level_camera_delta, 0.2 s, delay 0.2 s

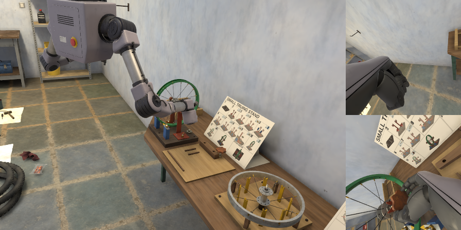R 116 648 1453, -44 0 90, 66 67 33, 52, tips 15 12 125, 23 79 125, 5 79 125, -12 40 58, -27 38 54. L -474 509 1906, 0 100 0, -28 0 -96, 0, tips 21 -44 81, 20 -47 125, 5 -44 74, -11 -40 66, -27 -38 60. Base. Camera 871, 3 42 90, 100 -6 0

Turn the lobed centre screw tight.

R499500500492500515485t502535492i498480496m500481495r500501498l500502497 L500500500t500500500i500499500m500500500r500500500l500501500 B500500500
